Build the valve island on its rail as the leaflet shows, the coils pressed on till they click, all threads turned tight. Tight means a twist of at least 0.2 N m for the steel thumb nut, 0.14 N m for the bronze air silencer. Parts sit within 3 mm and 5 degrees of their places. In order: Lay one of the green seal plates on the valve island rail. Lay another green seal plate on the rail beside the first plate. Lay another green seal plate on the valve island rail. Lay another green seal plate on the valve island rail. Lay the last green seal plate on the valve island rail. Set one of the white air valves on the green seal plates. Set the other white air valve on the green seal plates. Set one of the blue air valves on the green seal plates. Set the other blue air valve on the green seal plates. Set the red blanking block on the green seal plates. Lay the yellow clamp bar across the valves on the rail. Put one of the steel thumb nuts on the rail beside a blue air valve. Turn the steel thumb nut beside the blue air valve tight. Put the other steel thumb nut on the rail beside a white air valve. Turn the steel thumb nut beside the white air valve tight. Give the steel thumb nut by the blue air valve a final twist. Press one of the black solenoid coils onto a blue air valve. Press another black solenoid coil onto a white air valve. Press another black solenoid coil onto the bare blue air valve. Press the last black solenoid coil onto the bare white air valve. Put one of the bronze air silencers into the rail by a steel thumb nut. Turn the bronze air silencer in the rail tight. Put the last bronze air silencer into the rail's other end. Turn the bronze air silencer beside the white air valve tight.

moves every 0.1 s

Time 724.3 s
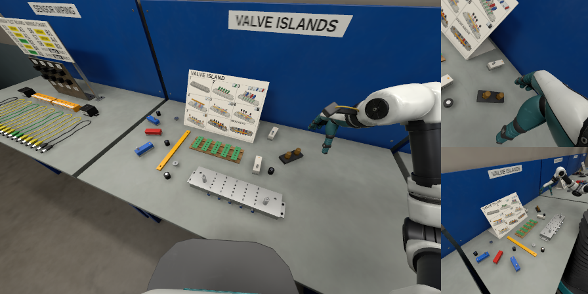C547 R587591342500600500505500600096t515488623i521606624m504606625r487607622l472604602e614590262 E503546

R499498499
hold
Ri501500500r500489501l500498501
Ri502500500m501500500r500458494l502476507
Ri502500500m502500500r502437467l506446496
Rm502500500r503450448l507439468
Rl505462455
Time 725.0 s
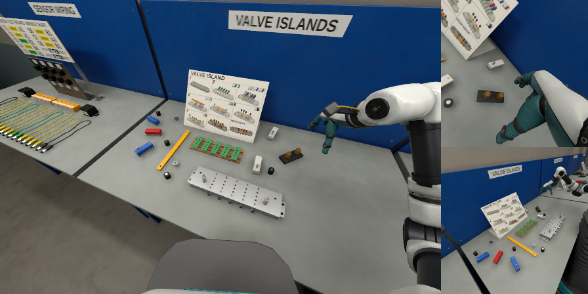C547 R587591342500600500505500600096t515488623i523605624m506606625r489543590l477549597e614590262 E503546

Rl501489465
Rl500500486
Rr500501495l501500495
Rl501501497
R497498500501500501500l500501497
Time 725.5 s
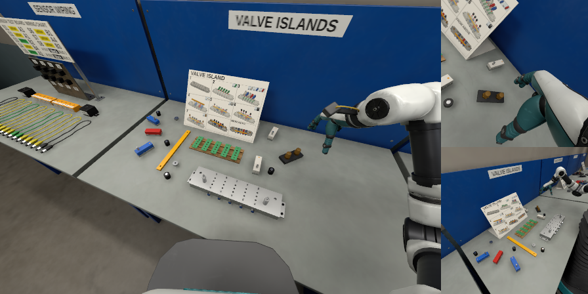C547 R587591342500600500505500600096t515488623i523606624m506606625r490540567l479538561e614590262 E503546

R496497502501501502500r500500499l500501499
R495497503501502503500
R493496504502503505500
R492495506503504507500
R491494507503504508500
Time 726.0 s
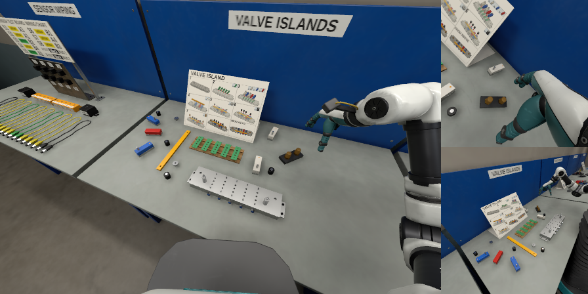C548 R584590345492600503509498600096t515488623i523606624m506606625r490540566l479539560e613591263 E503546

R489493508504504510500
R487492510504505512500
R486491511504506513500
R485490512504507515500
R484488513504508517500
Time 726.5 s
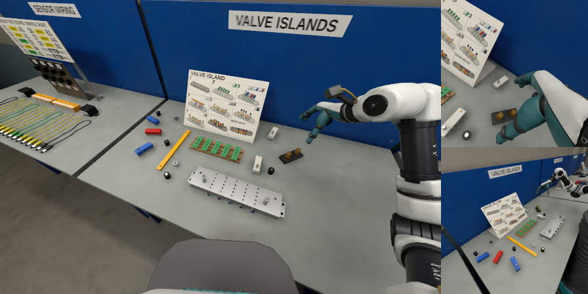C548 R577586351470595512520494598096t515488623i523606624m506606625r490540566l479539560e610592266 E503546

R482486514505508519500
R482484514505508520500
R482482515504508522500
R482480516504509524500
R482479516503509526500
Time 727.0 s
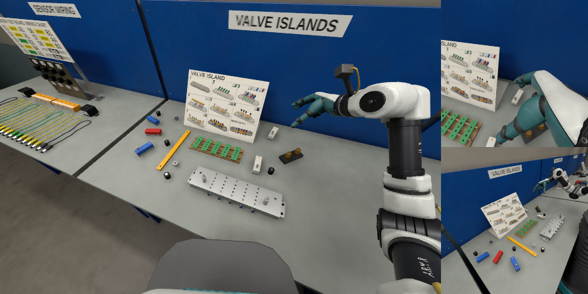C548 R567577360439575525537499593096t515488623i523606624m506606625r490540566l479539560e606595269 E503546

R483477516502509528500
R484474516502509529500
R485472516501509531500
R486470515501508533500
R488469515500507535500
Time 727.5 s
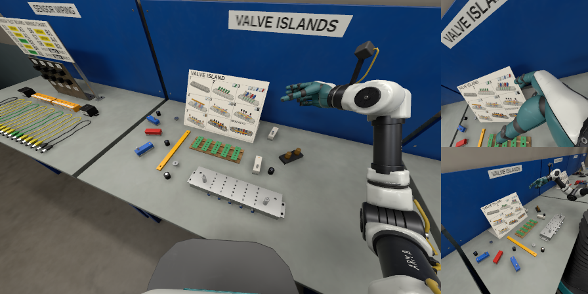C548 R558562369414532538546521586096t515488623i523606624m506606625r490540566l479539560e601597274 E503546

R490469515499507537500
R492468515497506538500
R495467514497505539500
R498467514496504541500
R501469513495503542500
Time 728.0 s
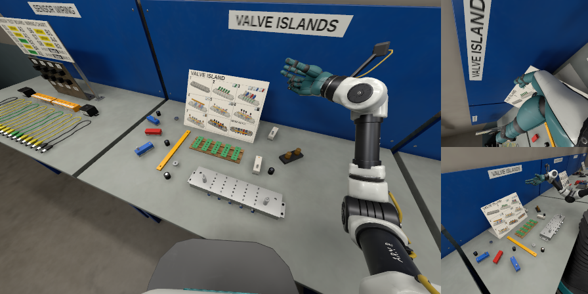C548 R556543378417472547527554580096t515488623i523606624m506606625r490540566l479539560e593600280 E503546

R504471513495501543500
R506473513494500543500
R507476513493498544500
R509478513493497545500
R510481513493496546500
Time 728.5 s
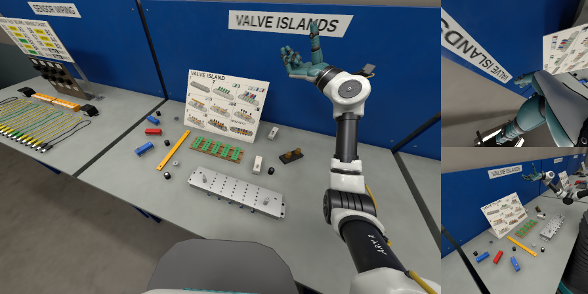C548 R562528386460425554474565572096t515488623i523606624m506606625r490540566l479539560e585601285 E503546

R511484512494494546500
R512487513494493547500
R512490513494491548500
R511490511496490550500
R512489509499489553500
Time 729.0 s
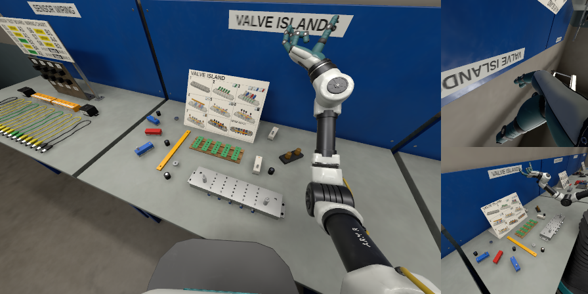C548 R571522394523425562422524557096t515488623i523606624m506606625r490540566l479539560e574602291 E503546

R513486505502489556500
R515486499505492553500
R517488493507495548500
R517494491506498543500
R515501492503499541500
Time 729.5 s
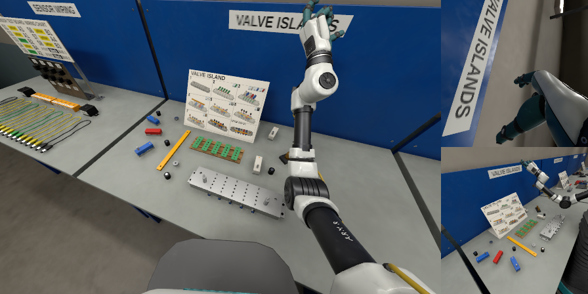C548 R583519395568465564430444544096t515488623i523606624m506606625r490540566l479539560e560601296 E503546

R511510495500498539500
R505519500496497537500
R498526505493496535500
R488532510489494532500
R478535513486492529500
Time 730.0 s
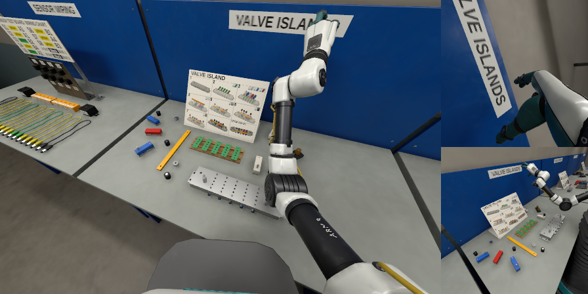C548 R584534397569521570477415548096t515488623i523606624m506606625r490540566l479539560e546600298 E503546

R467538515483490526500
R457539515481487523500
R449537513480485519500
R444534509480483516500
R444528505480482514500
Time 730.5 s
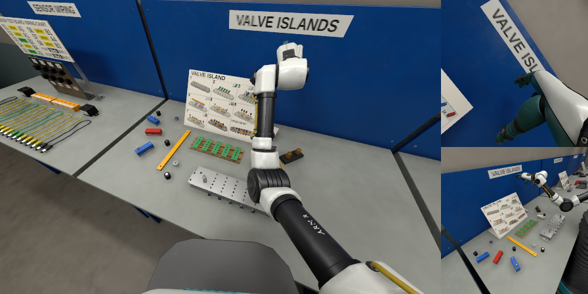C548 R560557405534567567493431572096t515488623i523606624m506606625r490540566l479539560e534595300 E503546

R449521500481483511500
R458516497482485509500
R471512494483488508500
R485507493484492506500
R498503492484496504500
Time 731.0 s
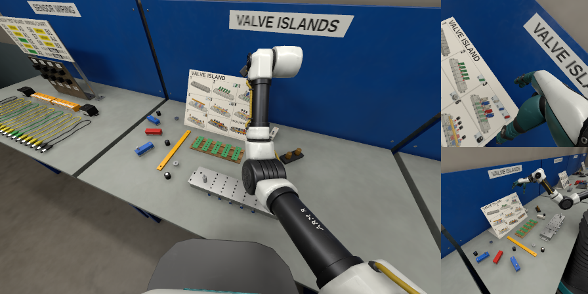C548 R540567403507589546483456588096t515488623i523606624m506606625r490540566l479539560e531588303 E503546

R507499491485500503500
R515497491486503503500
R519495490487505503500
R522493490487506502500
R522492489489506502500
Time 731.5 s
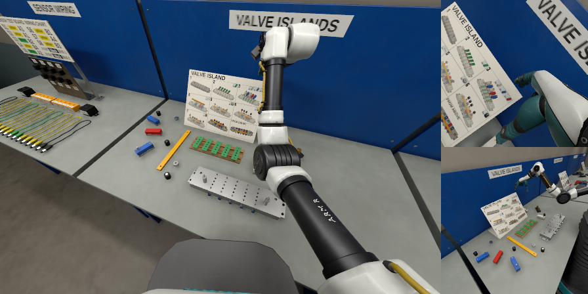C548 R548567398503598521490480597096t515488623i523606624m506606625r490540566l479539560e539578308 E503546

R520492489490507502500
R518492489491507502500
R516492490492506502500
R514493491494504501500
R511494492495504501500
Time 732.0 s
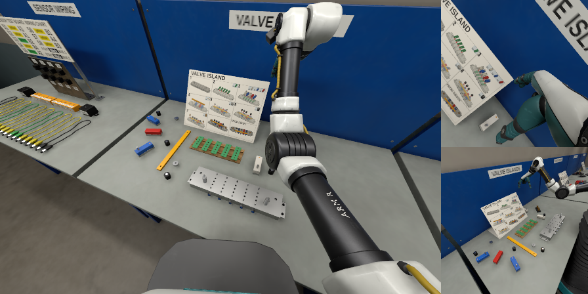C548 R558564392501600505501495600096t515488623i523606624m506606625r490540566l479539560e545571311 E503546

R509494493496503501500
R506495495497502501500
R503496496498502500500
hold
hold
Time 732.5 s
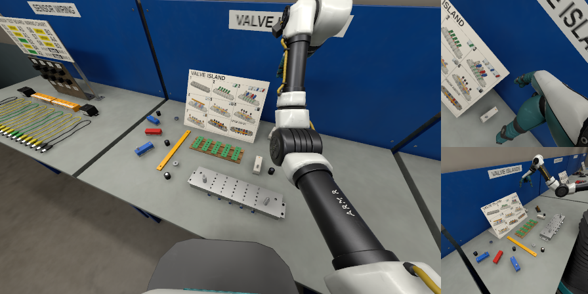C548 R562562390500600500505500600096t515488623i523606624m506606625r490540566l479539560e547569311 E503546

hold
hold
hold
R498497498
hold
R498497498
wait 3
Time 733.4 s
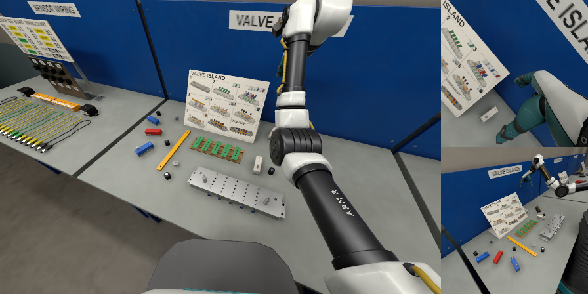C548 R561562390500600500505500600096t515488623i523606624m506606625r490540566l479539560e547569311 E503546

B500503499
B499509497
B498516494
B497523492
B496529490
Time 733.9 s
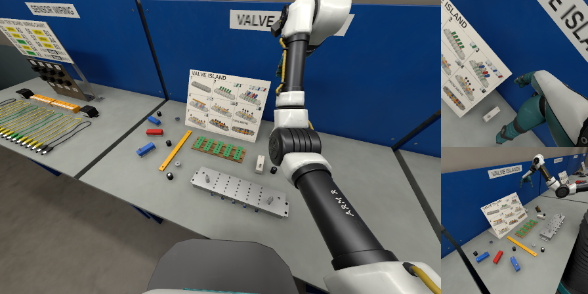C548 R560562390500600500505500600096t515488623i523606624m506606625r490540566l479539560e545569311 E503546

B495536487
B495542485
B494547483
B494552481
B494556480
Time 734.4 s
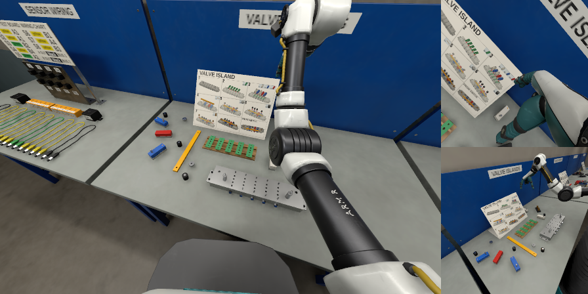C548 R561562390500600500505500600096t515488623i523606624m506606625r490540566l479539560e543569311 E503546

B493558479
B493562478
B493562478
B492565477
B493563477
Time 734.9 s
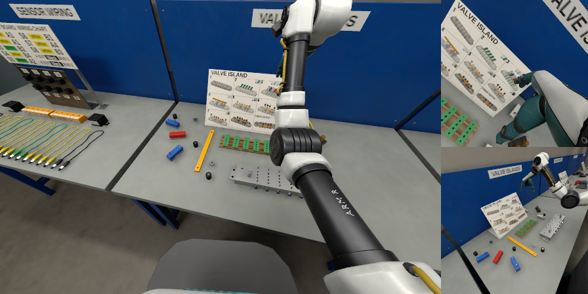C548 R561562390500600500505500600096t515488623i523606624m506606625r490540566l479539560e547569311 E503546

B493564477
B493561478
B493560478
B493556480
B494551482
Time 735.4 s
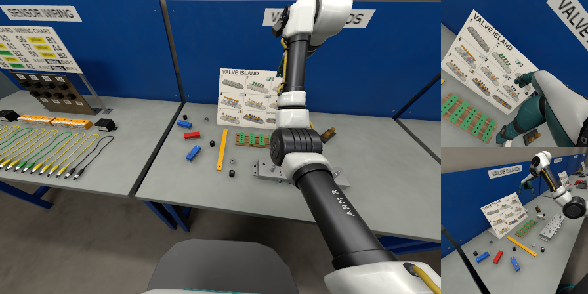C548 R562562390500600500505500600096t515488623i523606624m506606625r490540566l479539560e545569311 E503546

B494547483
B495542484
B496536487
B496530489
B497524492
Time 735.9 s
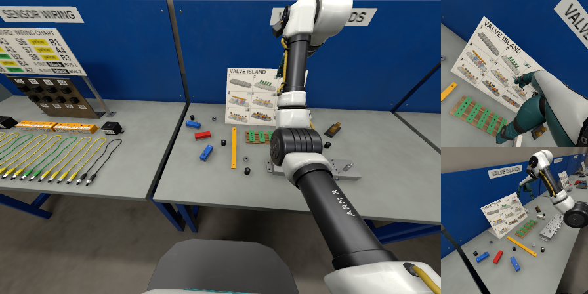C548 R562562390500600500505500600096t515488623i523606624m506606625r490540566l479539560e548569311 E503546

B498517494
B499509497
hold
hold
hold
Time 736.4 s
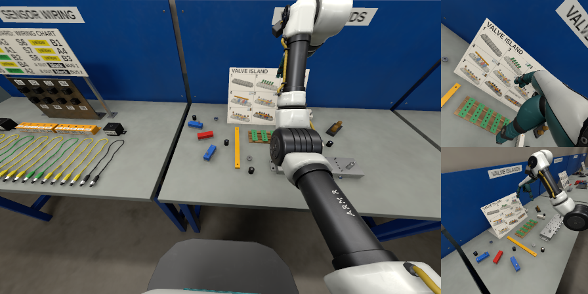C548 R562562390500600500505500600096t515488623i523606624m506606625r490540566l479539560e547569311 E503546

hold
hold
hold
hold
hold
